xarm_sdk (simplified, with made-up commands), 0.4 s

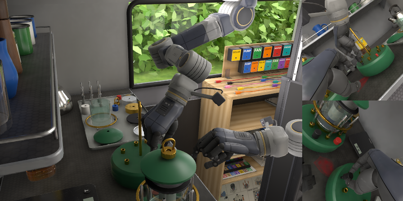R 548 18 102, 4 -14 -99, 96 28 0, 4, tips 15 33 124, 16 60 125, 6 45 63, -10 43 56, -22 42 51. L 460 89 88, 53 -37 -76, -62 44 -65, 16, tips 15 -25 124, 15 -69 126, 6 -44 74, -10 -40 66, -21 -39 60. Base. Camera 858 524 503, -45 -80 -40, -87 50 0
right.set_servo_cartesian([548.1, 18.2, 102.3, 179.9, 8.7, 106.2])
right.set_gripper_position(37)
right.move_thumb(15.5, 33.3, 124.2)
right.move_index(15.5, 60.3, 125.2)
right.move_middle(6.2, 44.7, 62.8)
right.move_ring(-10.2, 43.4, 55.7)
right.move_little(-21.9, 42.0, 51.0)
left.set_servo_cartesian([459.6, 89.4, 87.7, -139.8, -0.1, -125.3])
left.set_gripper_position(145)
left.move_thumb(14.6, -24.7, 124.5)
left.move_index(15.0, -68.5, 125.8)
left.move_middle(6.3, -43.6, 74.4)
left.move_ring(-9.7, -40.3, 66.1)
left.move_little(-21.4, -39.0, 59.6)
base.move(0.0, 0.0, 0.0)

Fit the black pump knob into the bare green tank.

right.set_servo_cartesian([549.5, 16.9, 100.2, 180.0, 8.2, 106.2])
right.set_gripper_position(0)
right.move_thumb(17.1, 47.2, 120.0)
right.move_index(17.8, 46.4, 120.3)
right.move_middle(6.2, 44.8, 62.7)
right.move_ring(-10.4, 43.7, 55.5)
right.move_little(-21.5, 42.0, 51.0)
left.set_servo_cartesian([459.7, 89.3, 87.6, -139.8, -0.1, -125.3])
left.set_gripper_position(147)
left.move_thumb(14.7, -24.6, 124.5)
left.move_index(14.7, -69.0, 125.8)
left.move_middle(6.2, -43.6, 74.5)
left.move_ring(-9.7, -40.3, 66.2)
left.move_little(-21.0, -39.0, 59.0)
